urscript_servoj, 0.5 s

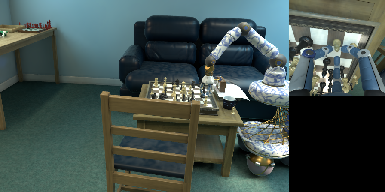R joints 12 46 27 99 -29 42 -38, 540 63 118, 0 0 -100, 38 92 0, 26, tips 0 -21 147, 18 10 146, -18 10 146. Torso joints 289. Base. Camera 833 2009 839, 8 -93 -36, -99 -10 3
servoj([0.2121, 0.8068, 0.4636, 1.7250, -0.4982, 0.7322, -0.6705])
rq_move(209)
set_thumb([0.000, -0.021, 0.147])
set_index([0.018, 0.010, 0.146])
set_middle([-0.018, 0.010, 0.146])
set_torso([0.289])
set_base([0.000, 0.000, 0.0000])

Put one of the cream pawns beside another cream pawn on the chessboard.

servoj([0.1954, 0.8431, 0.4419, 1.7231, -0.5152, 0.6952, -0.6551])
rq_move(231)
set_thumb([0.000, -0.013, 0.147])
set_index([0.012, 0.007, 0.147])
set_middle([-0.012, 0.007, 0.147])
set_base([0.000, 0.000, 0.0001])
